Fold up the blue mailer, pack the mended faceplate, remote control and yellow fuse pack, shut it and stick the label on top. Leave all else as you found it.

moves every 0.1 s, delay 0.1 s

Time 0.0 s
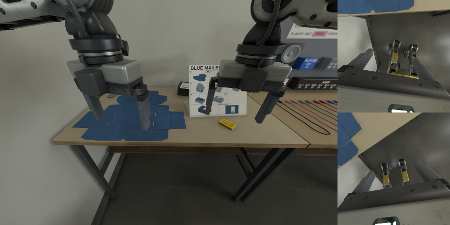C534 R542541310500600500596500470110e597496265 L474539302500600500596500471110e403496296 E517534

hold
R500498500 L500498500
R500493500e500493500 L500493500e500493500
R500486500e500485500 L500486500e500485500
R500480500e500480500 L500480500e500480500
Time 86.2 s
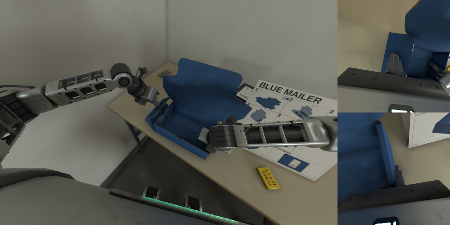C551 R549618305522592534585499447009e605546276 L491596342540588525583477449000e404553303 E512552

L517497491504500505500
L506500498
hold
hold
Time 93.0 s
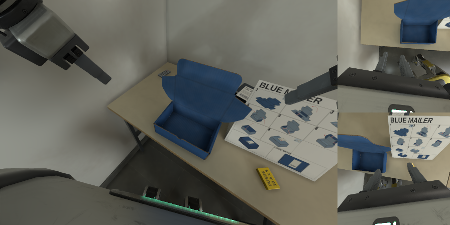C551 R567535287511591540597499475072e626509243 L463535308520591535573510433033e390520295 E512552

hold
R500499499
R500498498
hold
hold
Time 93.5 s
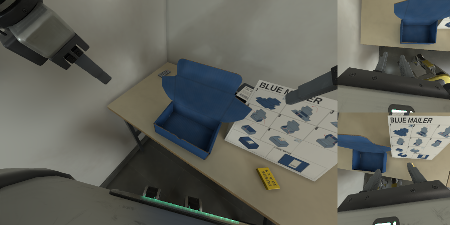C551 R567535287511591540597499475072e626508243 L464535308520591535573509433033e390520295 E512552

hold
B500500501
B500500505
B499500512
B498500520
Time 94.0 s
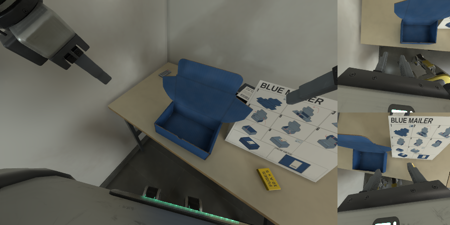C551 R567535287511591540597499475072e625508243 L464535308520591535573509433033e390520295 E512552

B497500528
L499500500 B496500535
B496500541
B496500547
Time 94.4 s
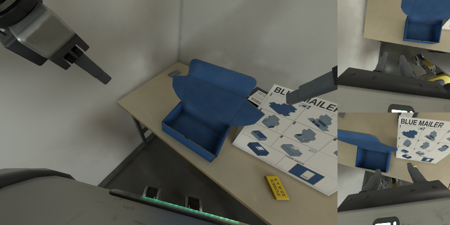C551 R567535287511591540597499475072e626508243 L463535309520591535573509433033e390520295 E512552

R500500501 B495500553
B494499559
R499500500 L499500499 B494499564
B493500568
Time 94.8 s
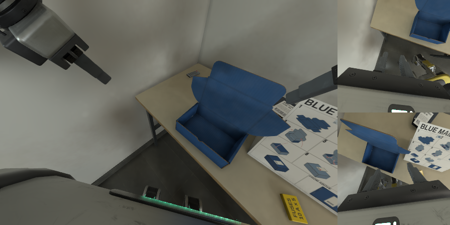C551 R567535287511591540597499475072e626508240 L463535309520591535573509433033e392520298 E512552

B493500572
B493499576
B493499579
B492500581
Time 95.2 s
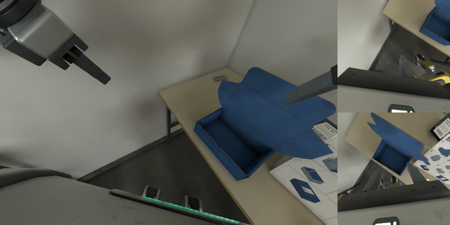C551 R567535287511591540597499475072e626508239 L463535308520591535573509433033e392520298 E512552

B492500582
R499500500 L499500500500499500500 B492499583
B492499583
B492499583
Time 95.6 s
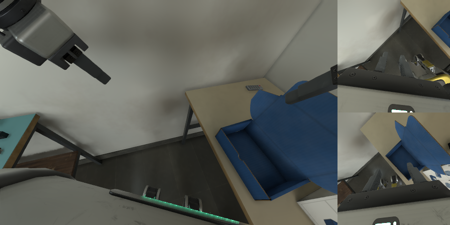C551 R567535287511591540597499475072e625508243 L463535308520591535574509433033e389520295 E512552

B492500582
B492500580
B492500577
B493499574
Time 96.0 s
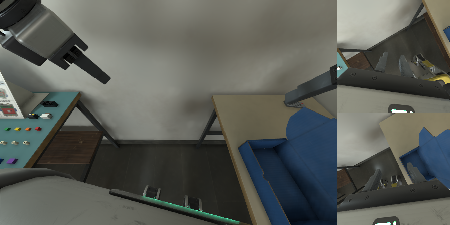C551 R567535287511591540597499475072e625508243 L463535308520591535574509433033e390520295 E512552

B493499570
B494499566
B494500561
B495500556
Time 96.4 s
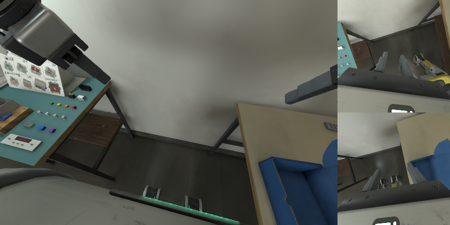C551 R567535287511591540597499475072e625508243 L463535308520591535574509433033e389520295 E512552

L501500500 B495500550
B496500544
R501500499 B496500538
B497500531
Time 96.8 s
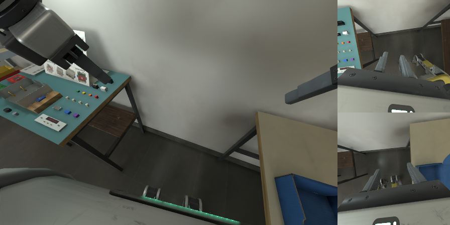C551 R567535287511591540597499475072e625508243 L463535308520591535574509433033e390520295 E512552

B498500524
B499500516
R501500500 L501501501500501500500 B499500509
hold
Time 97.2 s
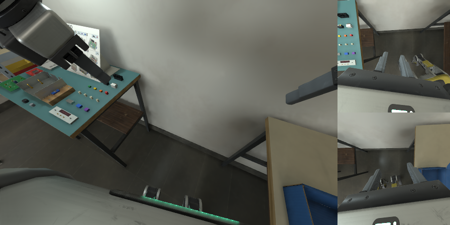C551 R567535287511591540597499475072e626508243 L463535309520591535573509433033e390520295 E512552

hold
hold
hold
hold
hold
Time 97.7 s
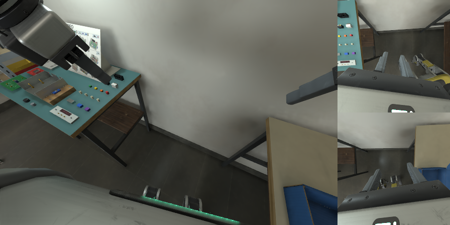C551 R567535287511591540597499475072e626508243 L463535309520591535573509433033e390520295 E512552

B495500497
B487500492
B476500486
B466501481
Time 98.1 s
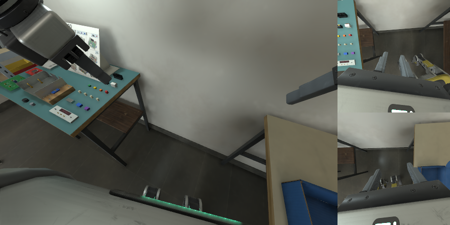C551 R567535287511591540597499475072e626508244 L464535309520591535573509433033e390520295 E512552

B458501476
B450501471
B444502467
B439502464
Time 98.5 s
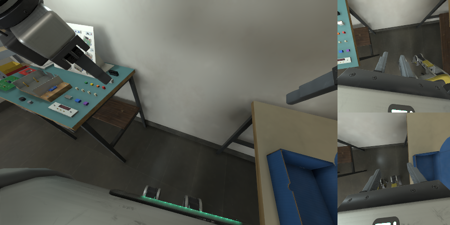C551 R567535287511591540597499475072e625508242 L463535309520591535573509433033e389520295 E512552

B435502462
R500500499 L500500500 B433502460
B433503460
L500500500 B434503461
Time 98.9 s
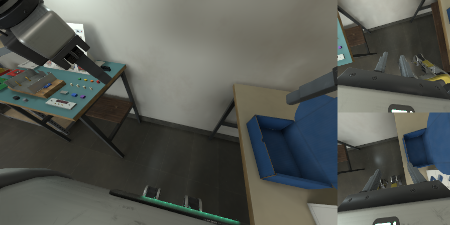C551 R567535287511591540597499475072e625509243 L464535309520591535573510433033e390520295 E512552

B437502463
B441502465
B447502469
B454501473
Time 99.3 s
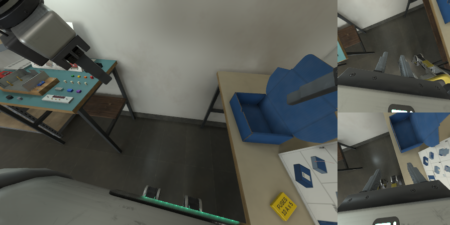C551 R567535287511591540597499475072e626509243 L464535309520591535573510433033e390520296 E512552

B462501477
B471500482
R500500502 B481500489
B491500495
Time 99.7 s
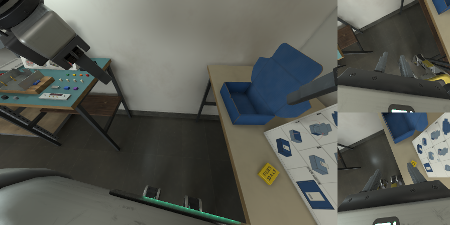C551 R567535287511591540597499475072e626509243 L464535309520591535573510433033e390520296 E512552

hold
hold
hold
hold
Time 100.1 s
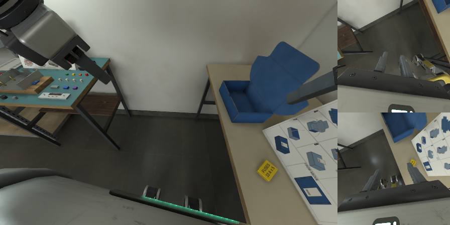C551 R567535287511591540597499475072e626509242 L464535309520591535573509433033e390520295 E512552

R513498505
R527497512
R538496516
R544494518500499500500
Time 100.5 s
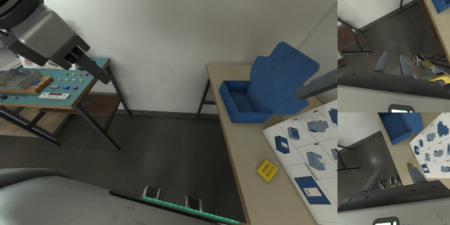C551 R577534291511591540597499475072e628513236 L464535309520591535573509433033e390520295 E512552

R547493520
R549494521
R549494521
R549493520501499500500
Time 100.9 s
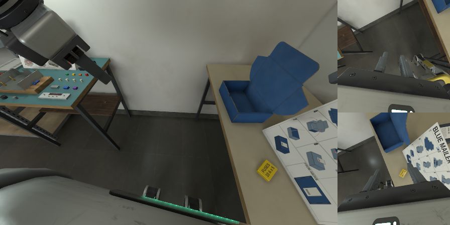C551 R596531299510591539597499476072e629517229 L464535309520591535573509433033e390520295 E512552

R549493520
R549494521500499499500
R549495520500498499500
R550496518500496500500
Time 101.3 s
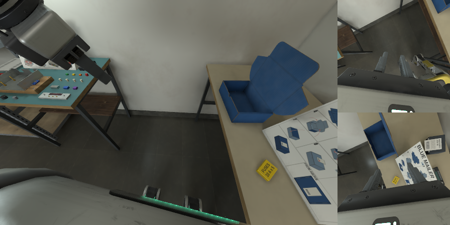C551 R620528308509591539598500479072e630519228 L464535309520591535573509433033e390520295 E512552

R551497515501494500500e499495505
R551499513501492499500
R551501509501489499500
R550504506500486499500
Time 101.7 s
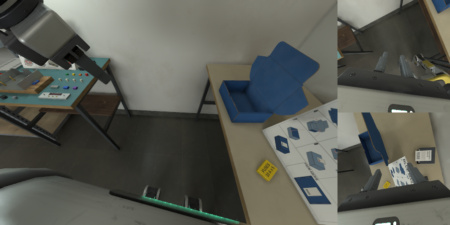C551 R643528313504591540600500491072e629517231 L464535309520591535573509433033e390520295 E512552

R549506503501484499500
R546509499501483500500
R543513493501482500500
R541517489500483499500
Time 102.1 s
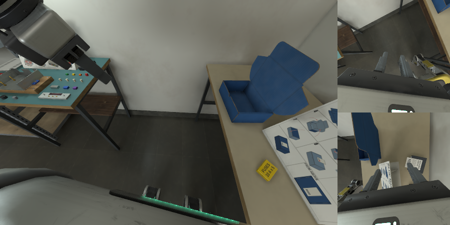C551 R663533312493591540599501517072e628516239 L464535309520591535573509433033e390520295 E512552

R537523483500486499500
R532529477500490499500
R525534472500495499500
R518537469
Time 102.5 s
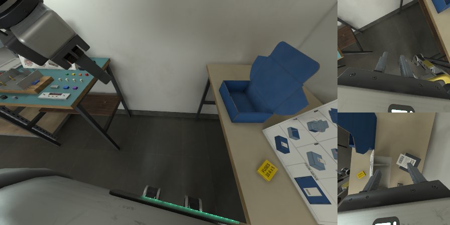C551 R677545302487591539595500532072e627517242 L464535309520591535573509433033e390520295 E512552

R512539466500502500500
R507539466500505500500
R504539465500507500500
R503539465501507500500
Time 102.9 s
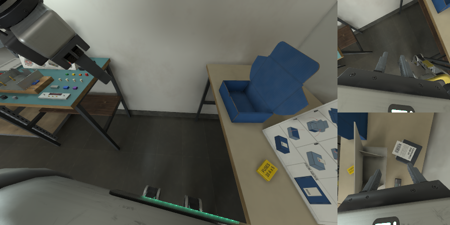C551 R681562287490591539597500526072e630525222 L464535309520591535573509433033e390520295 E512552

R503539465501507500500
R503539465500507500500
R503540465500506501500
R503540465500506501500e495498476
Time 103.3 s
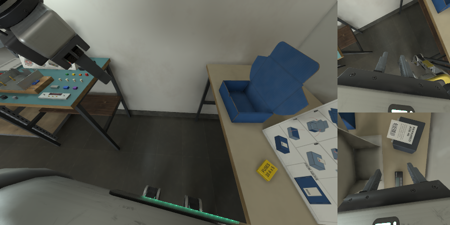C551 R682578274494591540599499517072e628525209 L464535309520591535573509433033e390520295 E512552

R503540465500507500500e495500479
R503539465500507500500
R503538465499506500500
R503537467499506500500
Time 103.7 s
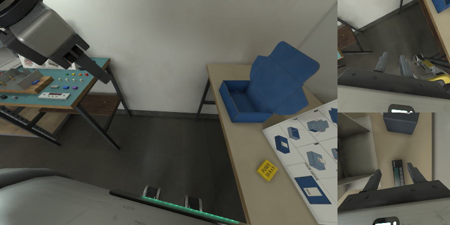C551 R683597256498591541600500506072e626524199 L464535309520591535573509433033e390520295 E512552

R503533471500506500500
R503527475500505500500
R502515485
R500505496
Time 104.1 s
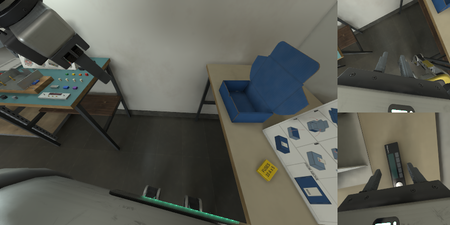C551 R684609246500591541600500499072e625525198 L464535309520591535573509433033e390520295 E512552

hold
hold
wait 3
R500500501
hold
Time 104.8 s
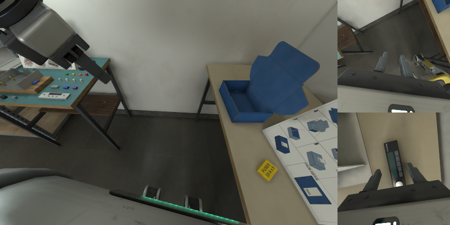C551 R684609246500591541600500499072e625525198 L464535309520591535573509433033e390520295 E512552

hold
hold
R501507499500501500500
R501515498
R501519499500501500500
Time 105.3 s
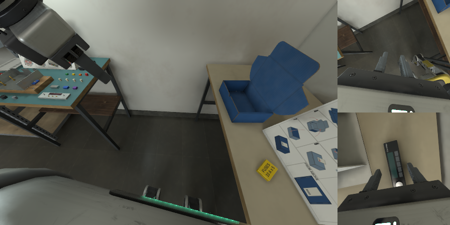C551 R684611246501591541600500498072e626526200 L464535309520591535573509433033e390520295 E512552

R501518500
R501514499
R501509499
R500504500
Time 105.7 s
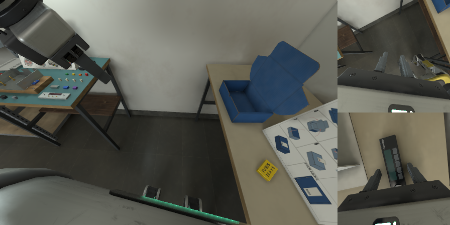C551 R685618246501591541600500498072e627528204 L464535309520591535573509433033e390520295 E512552

hold
hold
R500501500500501500464
hold
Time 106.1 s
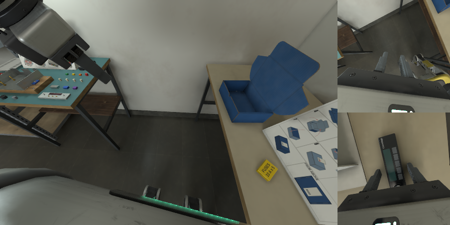C551 R685618246501591541600500497063e627528204 L464535309520591535573509433033e390520295 E512552

R500501500500500500500
hold
hold
hold
R499488500
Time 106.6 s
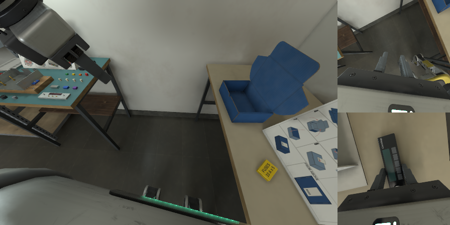C551 R685618246501591541600500497045e627528204 L464535309520591535573509433033e390520295 E512552

R499474500
R499462500500499500500
R498455501500497500500
R495450502500494500500
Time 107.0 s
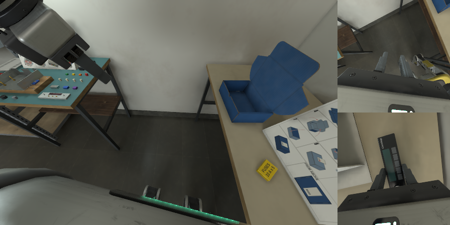C551 R684606246501591540600500499045e624523196 L464535309520591535573509433033e390520295 E512552

R492448503501492500500
R491447504501490500500
R491447505500489500500
R490447505500489501500
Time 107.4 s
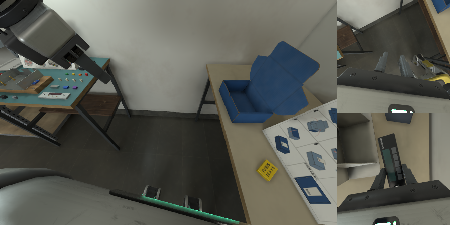C551 R681583247496591540599499511045e621518190 L464535309520591535573510433033e390520295 E512552

R489447505500489501500
R490447504501489500500
R489447506501489500500
R485449510500490500500
